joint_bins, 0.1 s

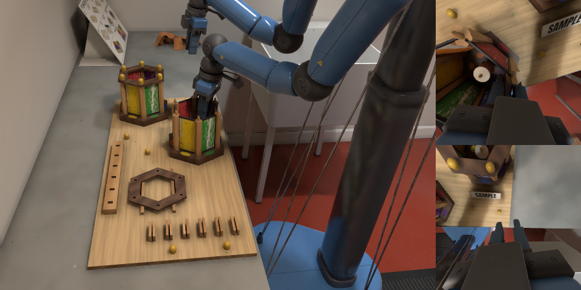R joints 30 3 117 0 -110 -45, 425 -407 222, 14 -8 -99, 25 -96 11, 23. L joints -52 17 78 -3 -87 22, 403 -160 107, 12 -7 -99, -49 -87 0, 23. Torso joints 816. Base. Camera 521 884 726, -13 -81 -58, -99 13 4

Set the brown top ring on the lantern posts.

128 128 128 128 128 128 61 128 128 135 128 121 128 61 128 128 128 128
